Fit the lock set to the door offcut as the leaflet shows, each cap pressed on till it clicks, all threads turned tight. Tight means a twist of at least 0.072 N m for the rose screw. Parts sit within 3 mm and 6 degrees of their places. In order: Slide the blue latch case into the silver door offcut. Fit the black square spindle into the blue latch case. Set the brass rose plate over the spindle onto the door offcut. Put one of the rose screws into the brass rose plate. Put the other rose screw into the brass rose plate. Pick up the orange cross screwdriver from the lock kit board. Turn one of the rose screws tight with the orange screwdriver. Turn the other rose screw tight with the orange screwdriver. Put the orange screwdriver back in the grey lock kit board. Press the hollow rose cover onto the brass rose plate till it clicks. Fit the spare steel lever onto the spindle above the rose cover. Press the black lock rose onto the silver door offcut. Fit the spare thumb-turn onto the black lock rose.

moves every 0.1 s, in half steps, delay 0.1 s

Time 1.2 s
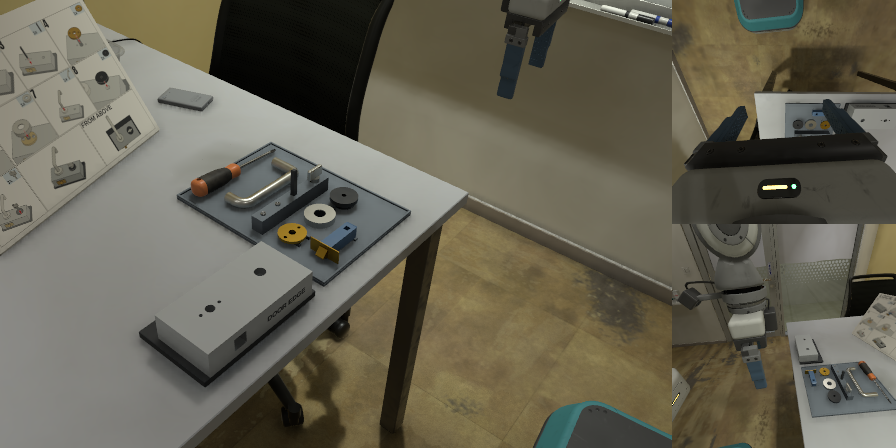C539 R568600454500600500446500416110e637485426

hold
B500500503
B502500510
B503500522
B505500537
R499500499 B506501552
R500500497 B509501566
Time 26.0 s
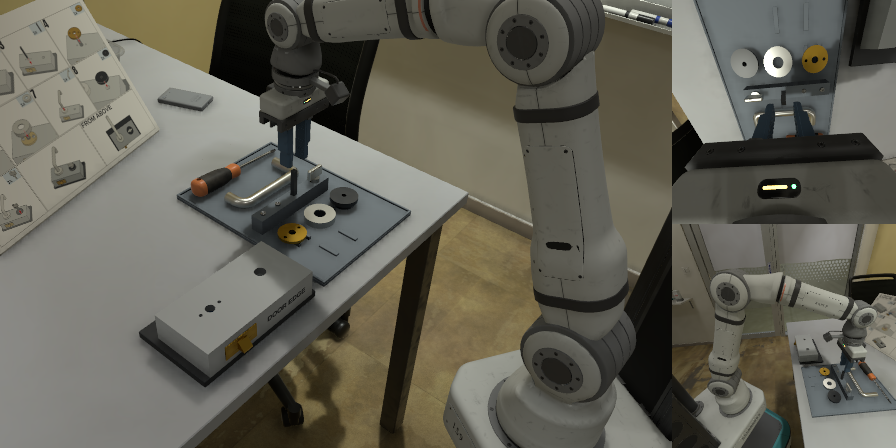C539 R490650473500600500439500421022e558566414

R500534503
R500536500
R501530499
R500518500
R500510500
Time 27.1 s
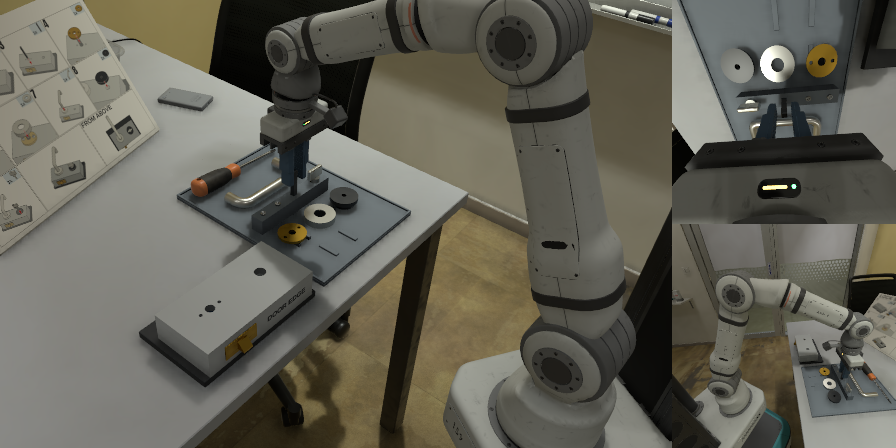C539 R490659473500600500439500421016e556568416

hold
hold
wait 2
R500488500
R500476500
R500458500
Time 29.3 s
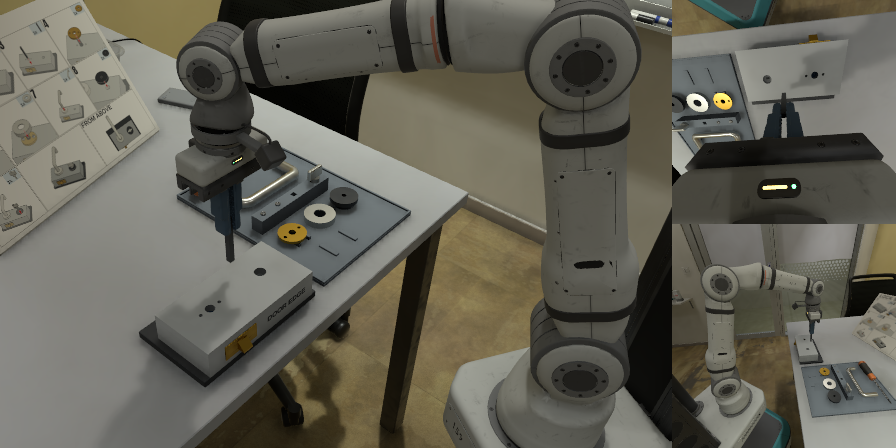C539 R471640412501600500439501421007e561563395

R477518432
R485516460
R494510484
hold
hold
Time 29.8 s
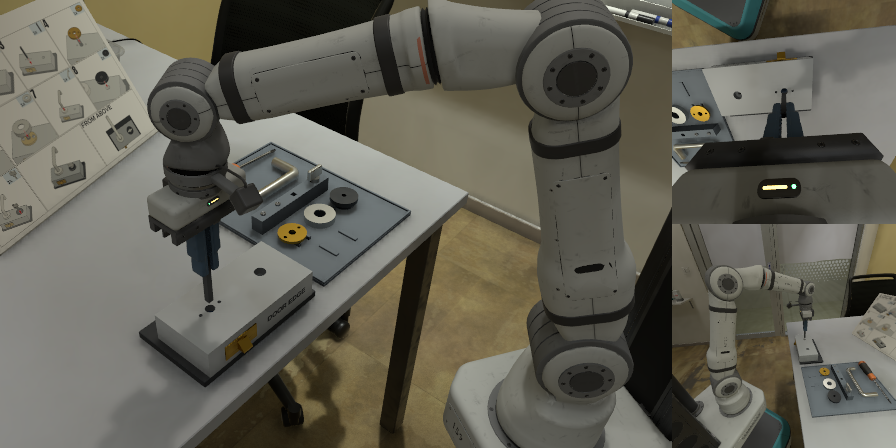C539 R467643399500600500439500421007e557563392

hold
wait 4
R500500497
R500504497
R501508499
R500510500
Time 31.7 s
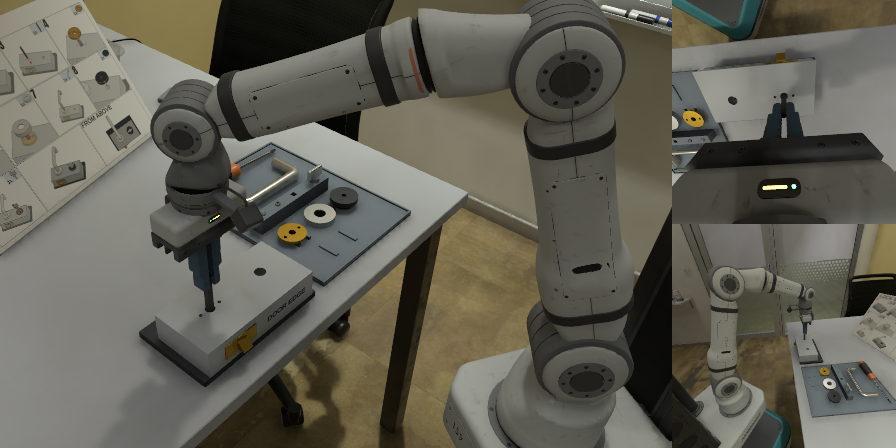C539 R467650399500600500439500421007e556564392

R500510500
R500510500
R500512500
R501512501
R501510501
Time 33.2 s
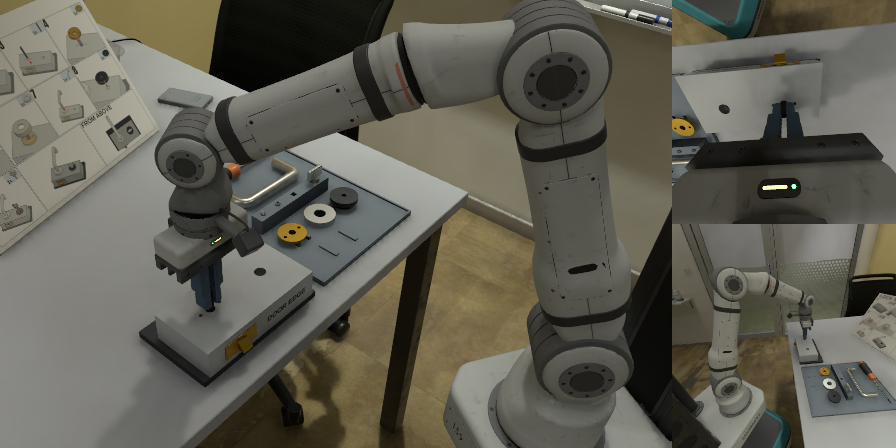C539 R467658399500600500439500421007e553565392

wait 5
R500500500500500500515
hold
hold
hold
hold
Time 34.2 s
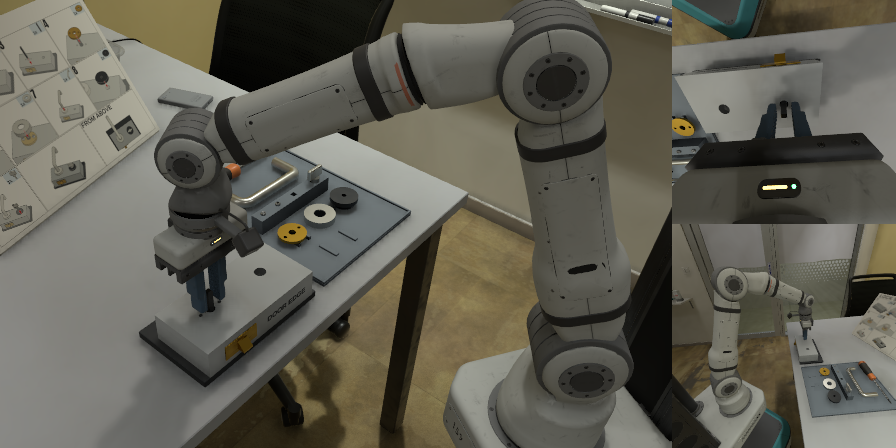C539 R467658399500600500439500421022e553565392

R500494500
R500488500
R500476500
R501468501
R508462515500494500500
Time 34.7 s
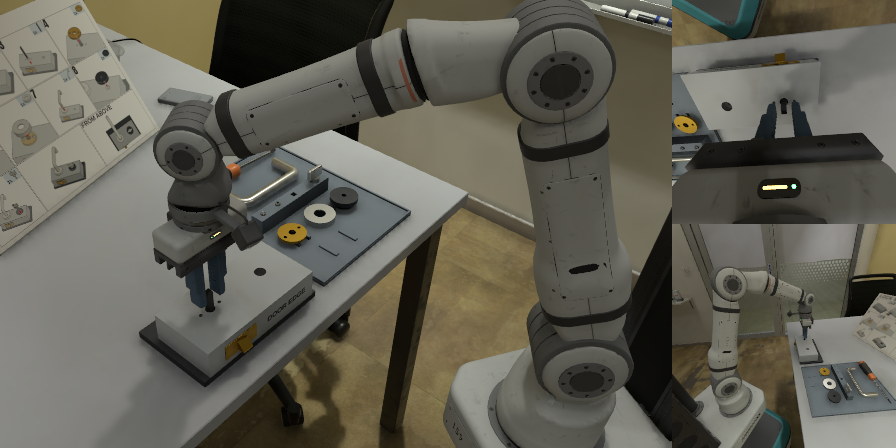C539 R467654399500600500439500421022e555564392

R517462533500488500540
R530474564500480500500
R543490590500470500500
R552508609500464500500
R555520615500462500500
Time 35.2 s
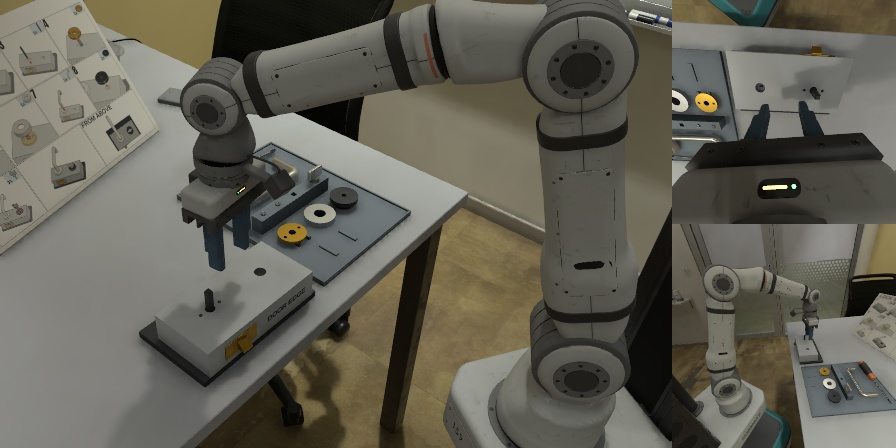C539 R474648414500600499453500412046e560563395

R555528615501462499500
R555530615503462500500
R553536611503464500500
R550544603501466499500
R537544577501474499500
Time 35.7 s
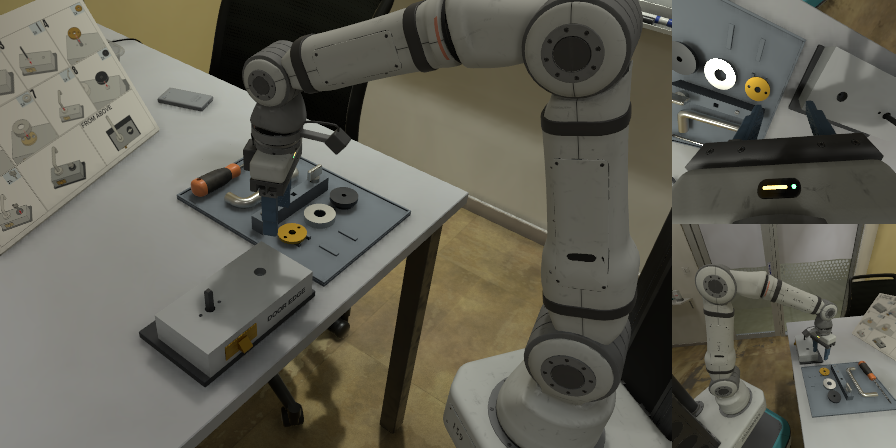C539 R487656444500600500485500401062e563562401

R523538549500484500500
R513522523501492501500
R504510510
hold
hold
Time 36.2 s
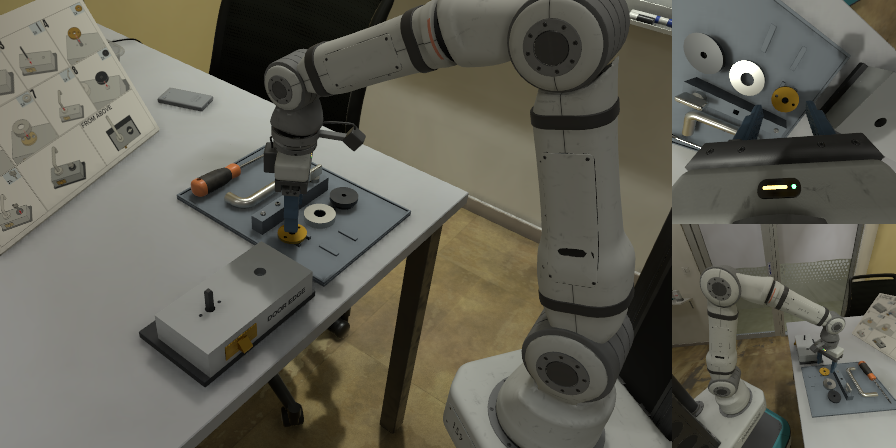C539 R491663453500600500495500400062e562564406

hold
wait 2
R499508499500500500495
R497516497
R497526497
R499532499
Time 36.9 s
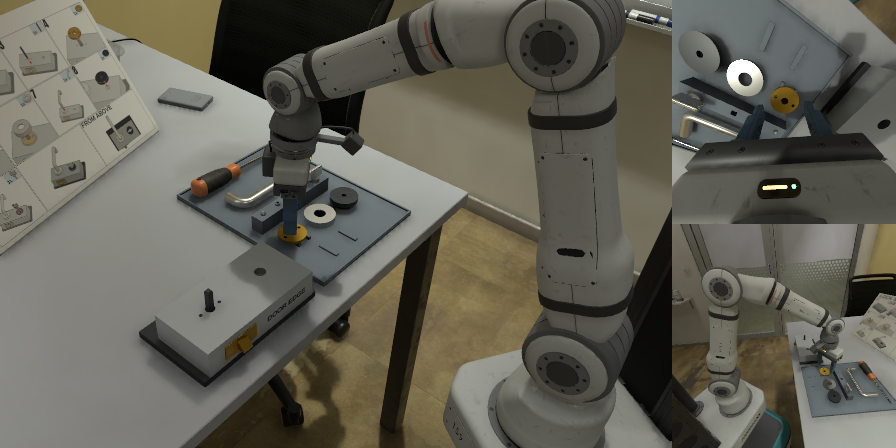C539 R491665453500600500495500400057e561564407

R500532500
R500526500
R500516500
R500510500
hold
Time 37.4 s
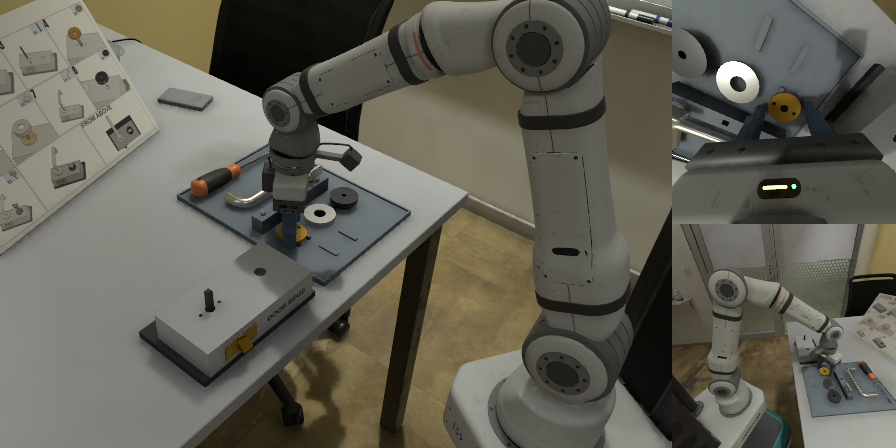C539 R491671453500600500495500400057e558565408

hold
R500498500500500500460
R500498500500500500460
R500500500500500500460
R500500500500500500460
R500500500500500500490
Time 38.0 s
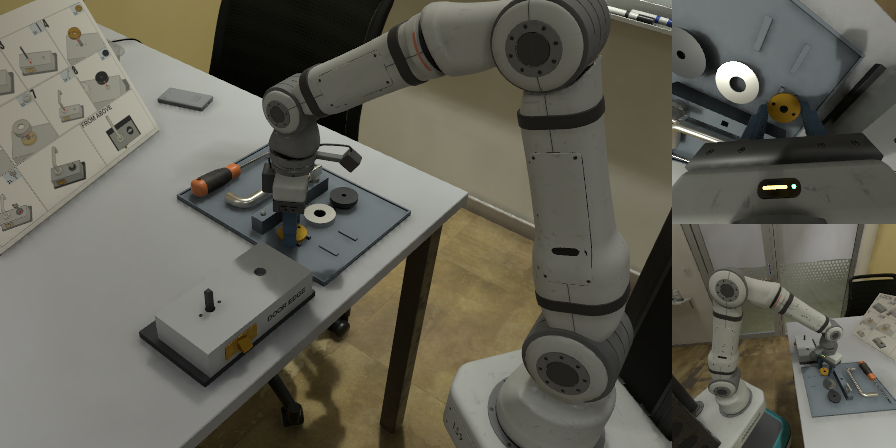C539 R491671453500600500495500400047e558565408

R500500500500500500490
R500500500500500500490
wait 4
R500488500
R500474497
R495452486
R486438472
R476436449
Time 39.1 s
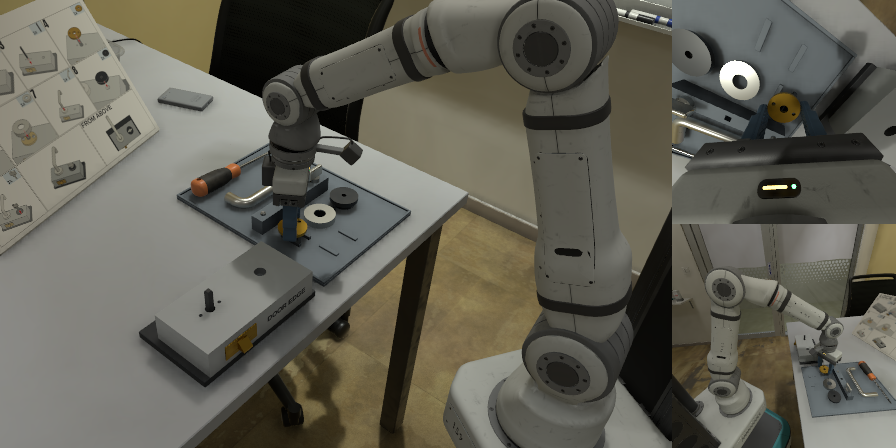C539 R490665451500600500495500400046e561564405

R467444430
R459456416
R456466408
R454474404
R454476404
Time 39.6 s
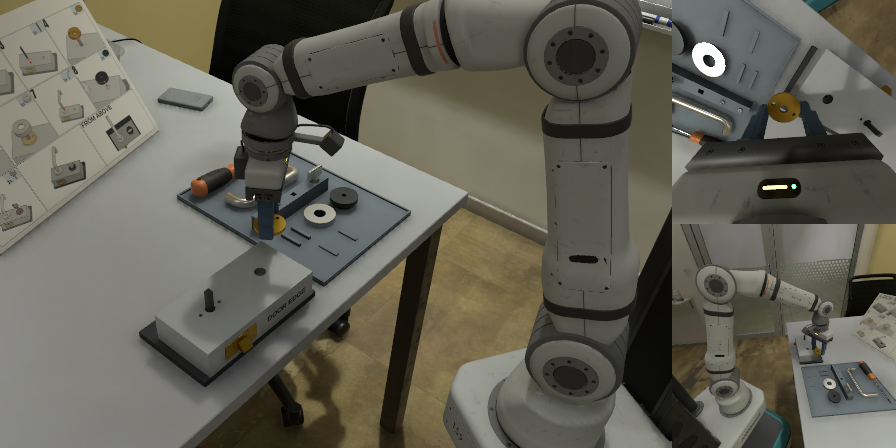C539 R481653431500600501495501400046e563562398

R454478404
R453480405
R456488408
R461498417
R472508439
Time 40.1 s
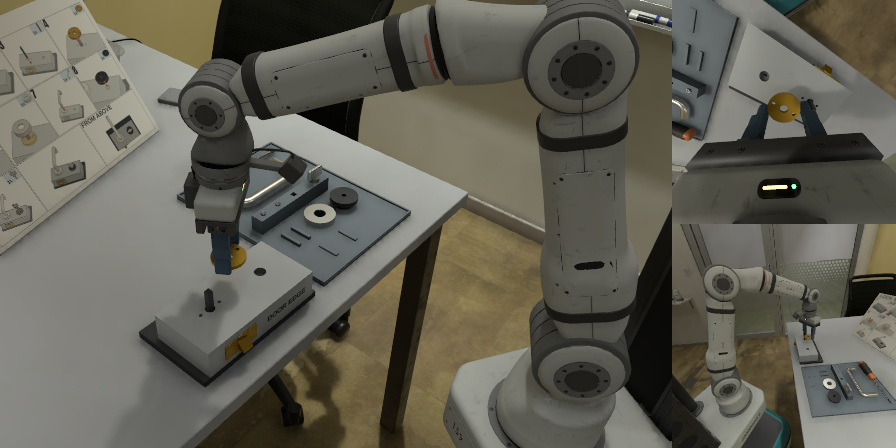C539 R470648406500600501495501400046e558563393

R484514464
R492510485
R497504497
hold
hold
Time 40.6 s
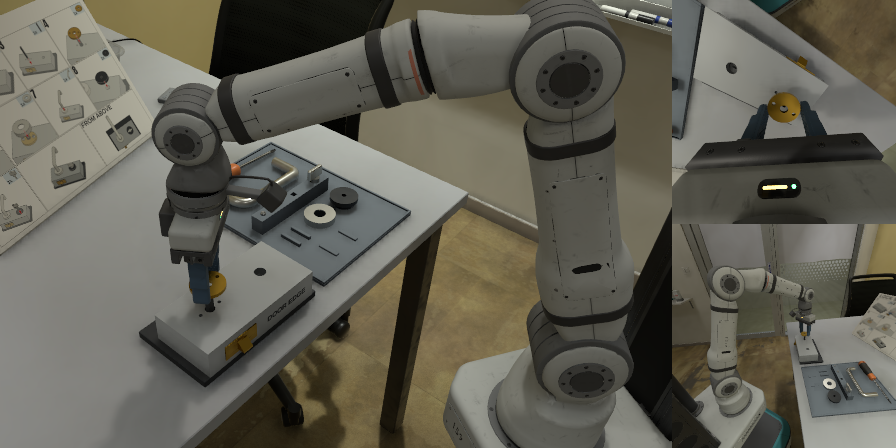C539 R467650399500600500495500400046e556564392

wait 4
R500500500
R501504499
R501508499
R500510500
R500510500
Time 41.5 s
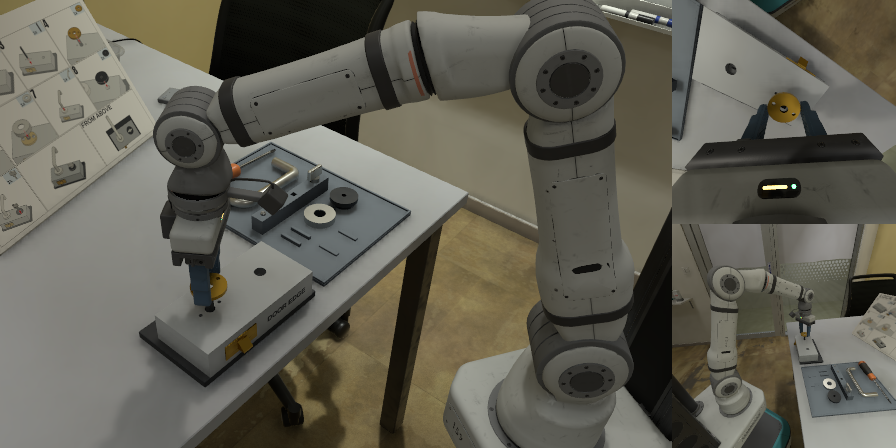C539 R467652399500600500495500400046e556564392

R500512500
R500512500
R500510500
R500510500
R500510500
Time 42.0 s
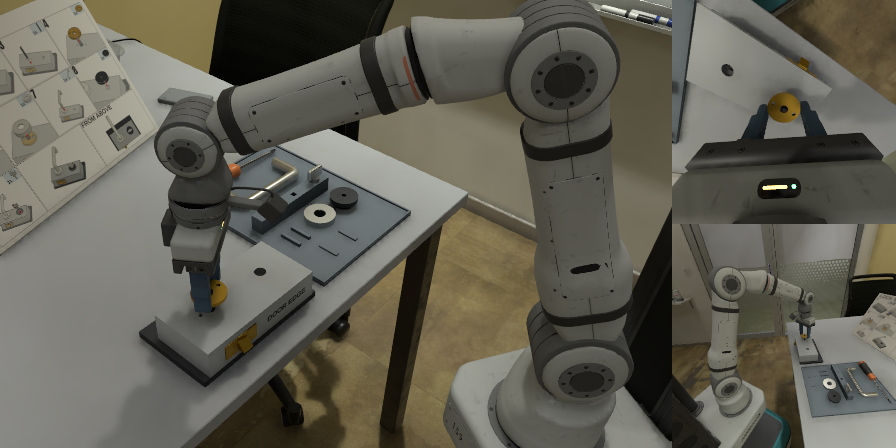C539 R467654399500600500495500400046e555564392

R500512500
R500510500
R500510500
R500512500
R500512500
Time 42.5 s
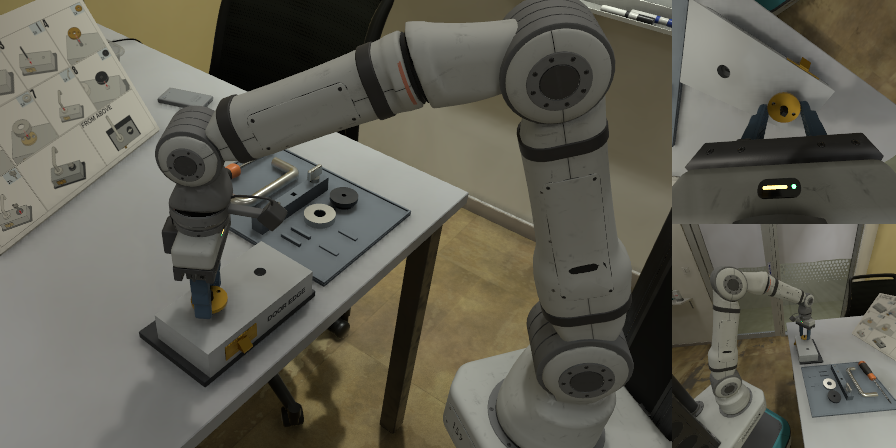C539 R467657399500600500495500400046e554565392

R500510500
R500510500
R500510500
R500510500
R500508500
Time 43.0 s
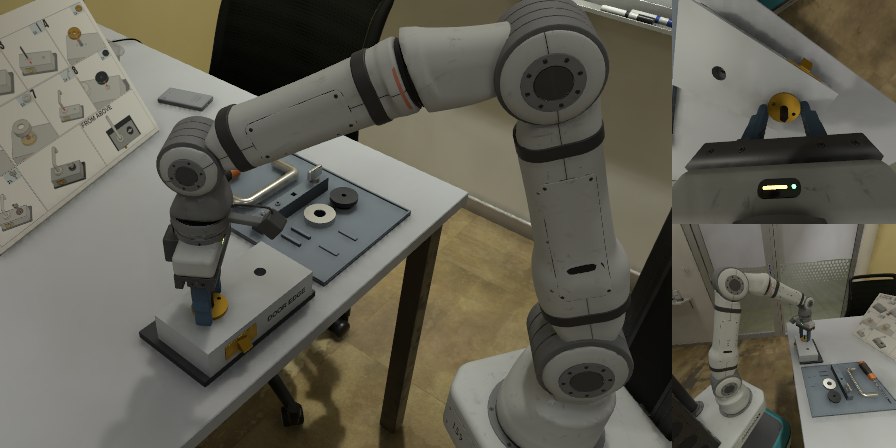C539 R467660399500600500495500400046e553565392

hold
R500500500
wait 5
R503500500500500500511
hold
hold
hold
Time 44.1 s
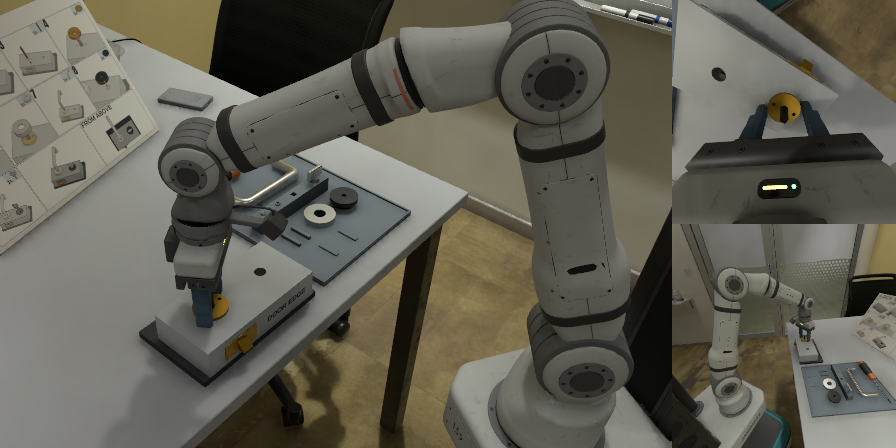C539 R467661399499600500495500400055e553565392

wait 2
R500494500
R500482500
R501464507500498500500
R505444520500492500500
R512442543500482500467
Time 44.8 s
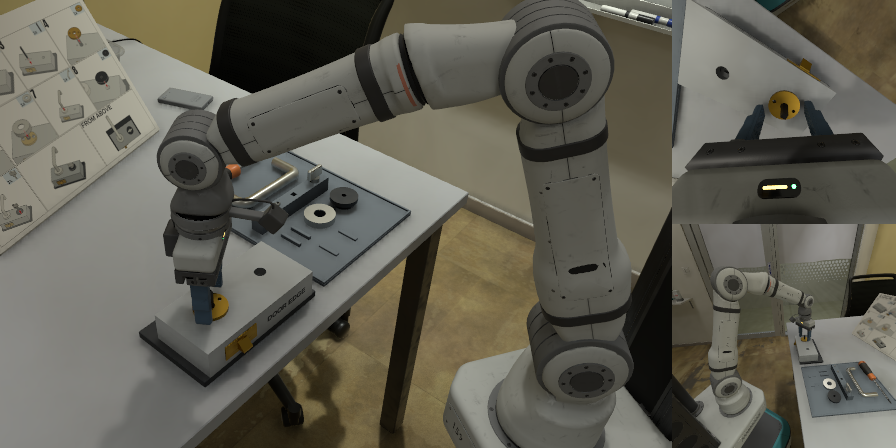C539 R467657400500600500496500400057e554564392

R523460574500468500500
R530484599500458500500
R532506614501454499500
R533518618501452499500
R534522619501450499500
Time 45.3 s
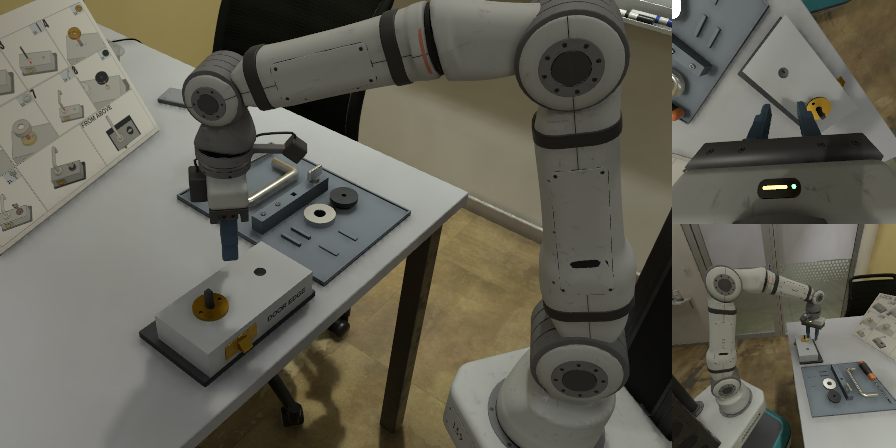C539 R472649419499600500524500403032e559563397

R534522619500450500500
R533524618501450499500
R533528618503452500500
R532530614503452500500
R529530598500458500500
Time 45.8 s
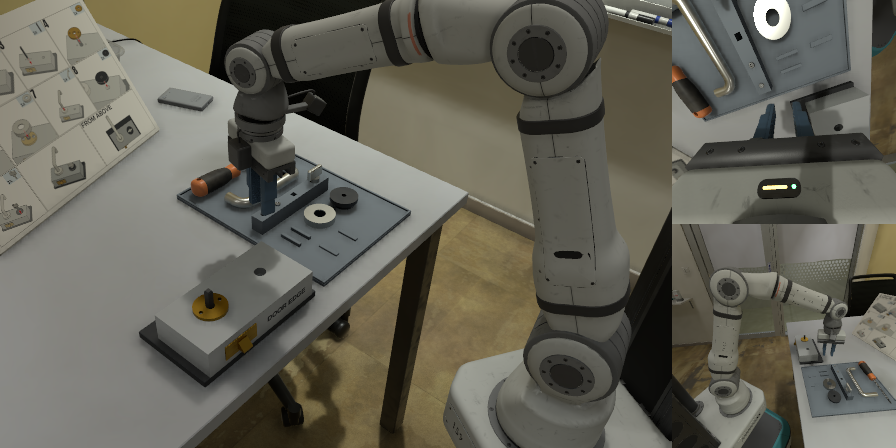C539 R480655450500600500563500423024e557565407

R519526569501472499500
R509520537503484500500
R504508513
hold
hold
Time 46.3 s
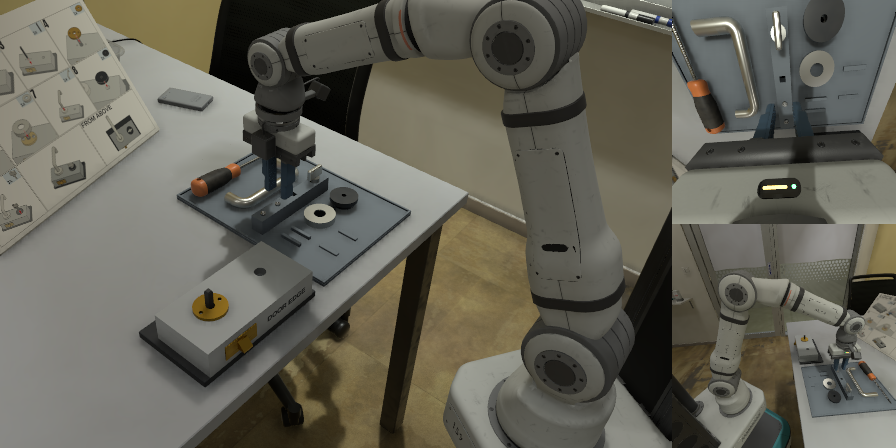C539 R485661466500600500579500439024e554568414

hold
R500500500
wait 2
R499508499500500500494
R499516499
R499522499
R499524499
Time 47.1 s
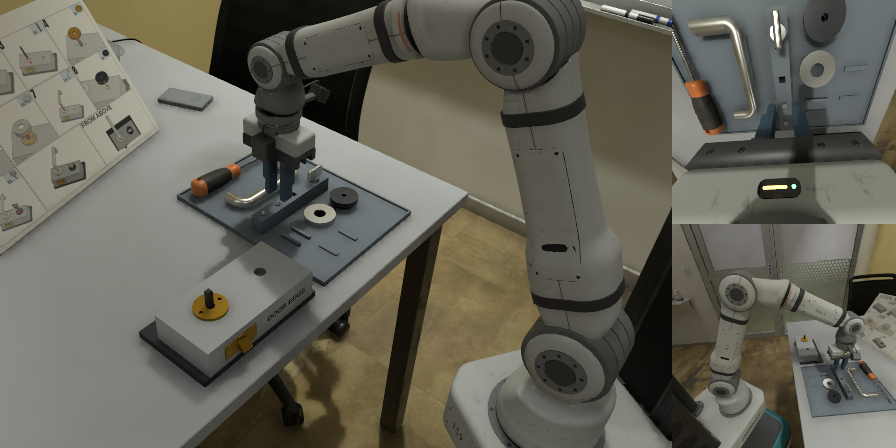C539 R484663466500600500579500439018e553568414

R499518499
R500510500
hold
hold
R500500500500500500482
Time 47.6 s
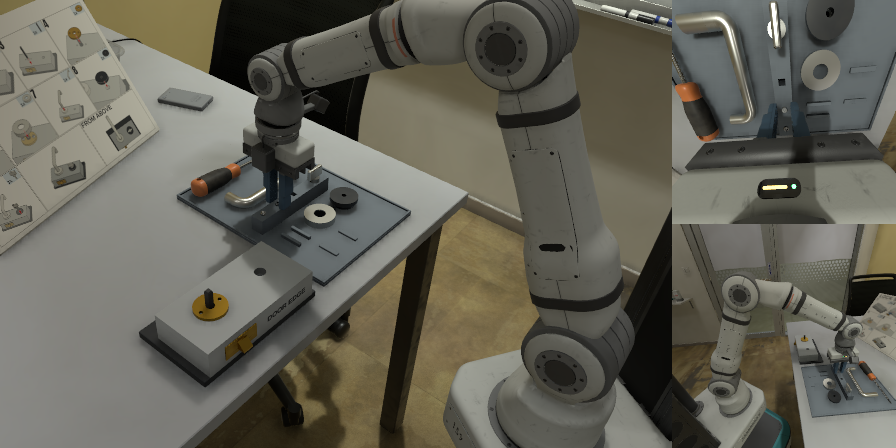C539 R484666465500600500579500439018e553568415

hold
hold
hold
hold
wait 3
R500494500
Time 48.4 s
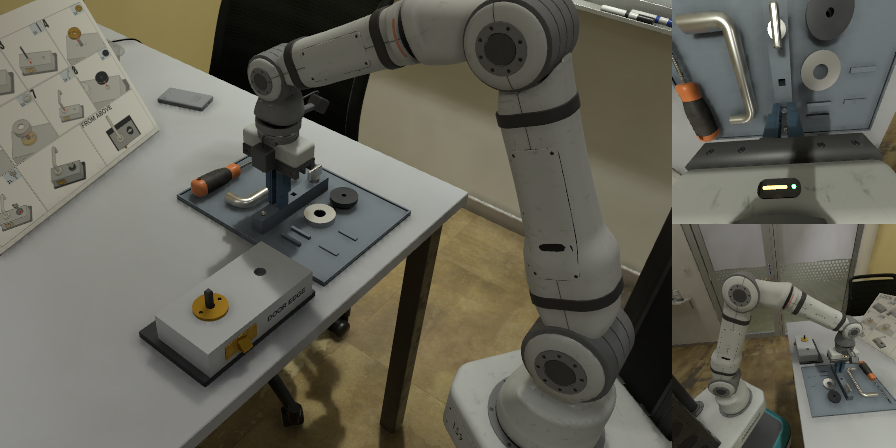C539 R484666465500600500579500439007e553568415

R500486500
R500476500
R499470496
R494466481
R487462461
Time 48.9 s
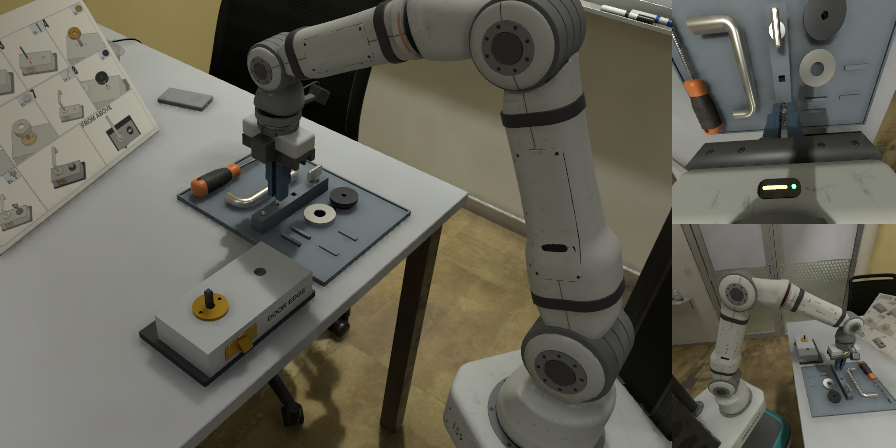C539 R484661465500600500579500439007e554568414

R478462431
R471466405
R465470389
R464472388
R465474386
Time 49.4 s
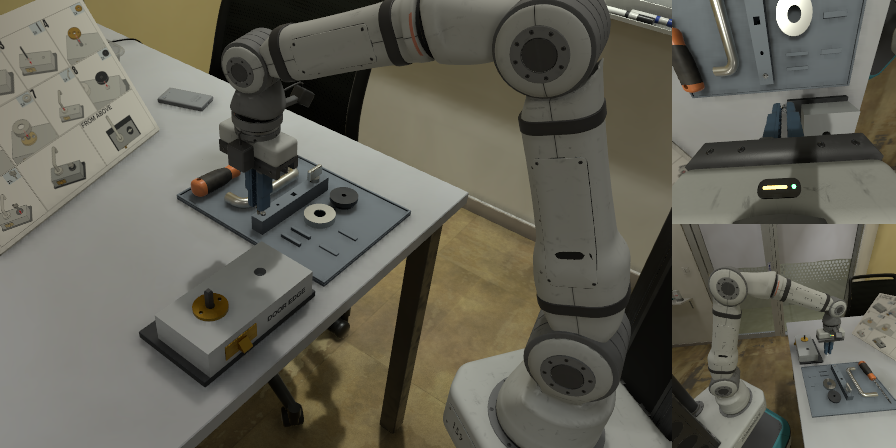C539 R478652443500600501579501439007e557565405

R464476385
R464474385
R462476386
R464480388
R465490392
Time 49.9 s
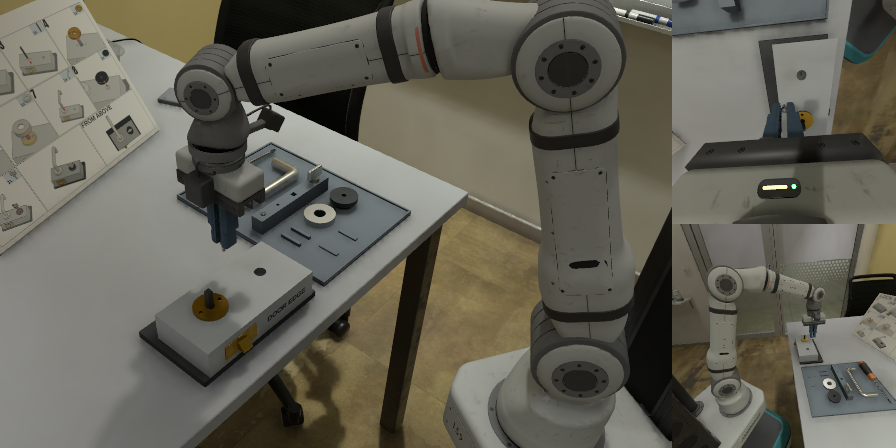C539 R468645410500600501579501439007e557563394

R472516412
R482542438
R493550468
R499540490
R503522500
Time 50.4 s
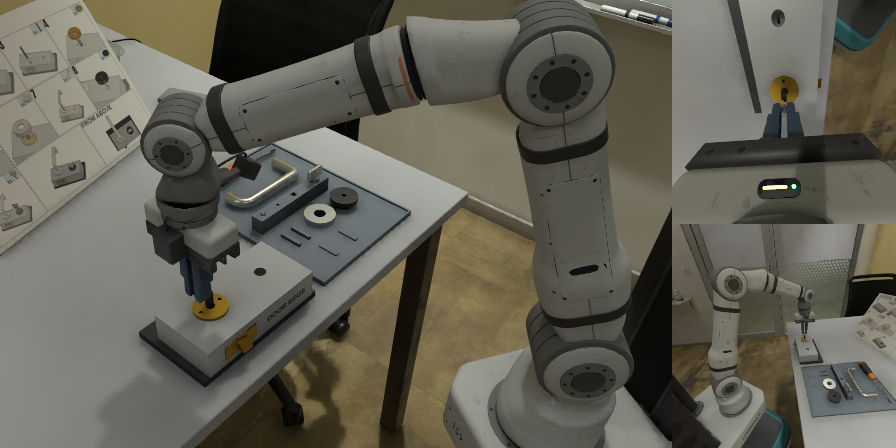C539 R465654396500600501579500439007e553565391

hold
hold
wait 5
R500502500
R500504500
R501508499
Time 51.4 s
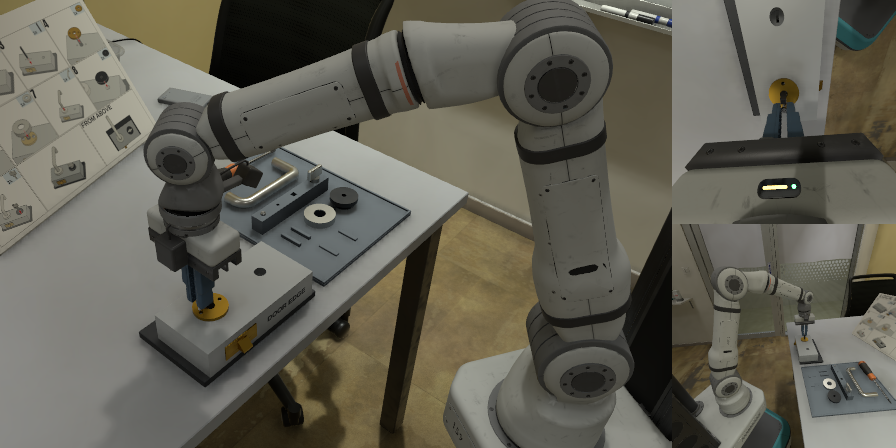C539 R465655396500600501579500439007e553565391

R501510499
R500510500
R499510501
R500510500
R500510500
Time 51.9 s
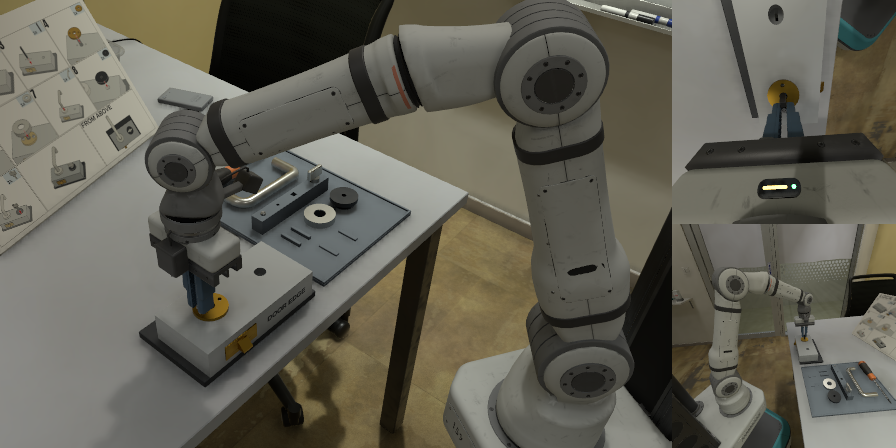C539 R465657396500600501579500439007e552565391

R500510500
R500508500
R500500500
hold
hold
hold
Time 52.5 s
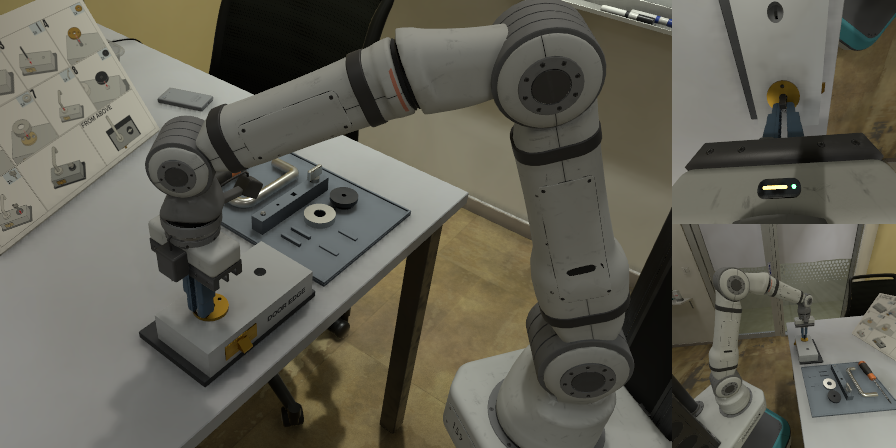C539 R465658396500600500579500439007e552565391

hold
hold
R500500500500500500511
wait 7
R501498501
R501486501
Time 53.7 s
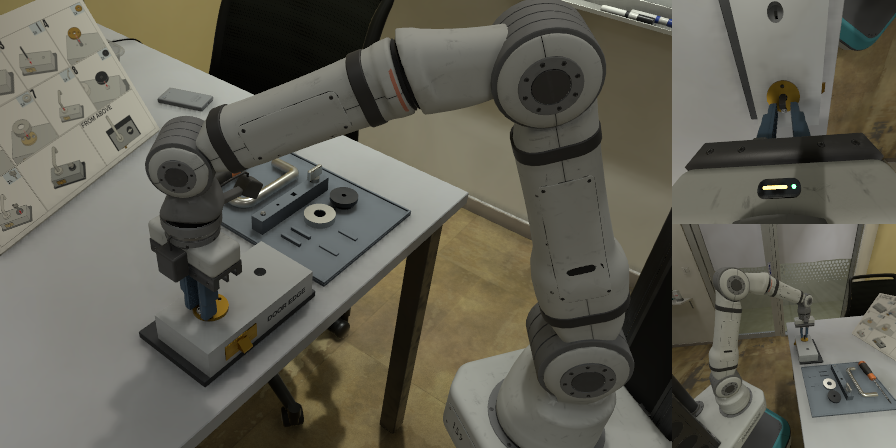C539 R465658396500600501579500439018e552565391

R501472504
R503456516
R508450536500502500506
R516462563
R522482588
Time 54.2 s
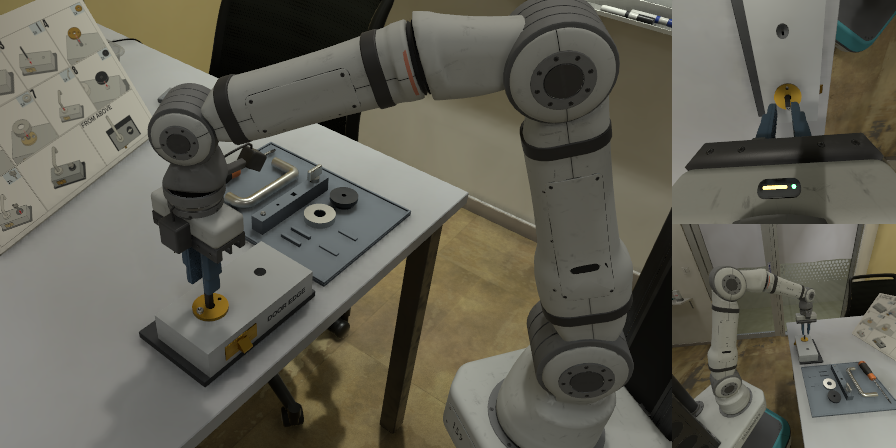C539 R466649401500600500579500438024e555564392

R525502603
R527514608
R527520608
R527520608500498500500
R525522606
